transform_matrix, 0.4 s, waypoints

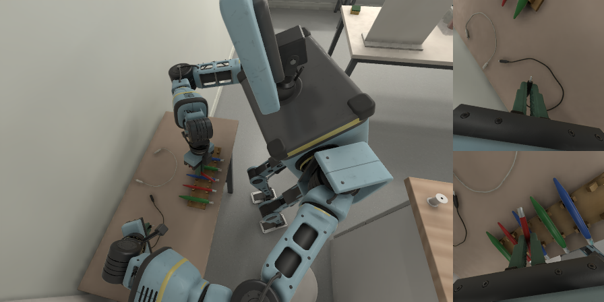R 411 17 57, 17 15 -97, -73 -64 -23, 9. L 617 185 59, 3 -54 -84, -5 84 -54, 8. Base. Camera 367 399 750, -10 -54 -84, -97 23 -4
right matrix: 0.658 -0.734 0.172 0.411 -0.753 -0.639 0.153 0.017 -0.003 -0.230 -0.973 0.057; gripper: 0.009
left matrix: -0.998 -0.050 0.035 0.617 -0.061 0.837 -0.543 0.185 -0.002 -0.544 -0.839 0.059; gripper: 0.008
base: 0.000 0.000 0.000

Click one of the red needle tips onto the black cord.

right matrix: 0.906 -0.386 0.172 0.474 -0.423 -0.827 0.372 0.110 -0.001 -0.410 -0.912 0.055; gripper: 0.000
left matrix: -1.000 0.003 0.002 0.614 0.001 0.817 -0.577 0.180 -0.004 -0.577 -0.817 0.058; gripper: 0.000
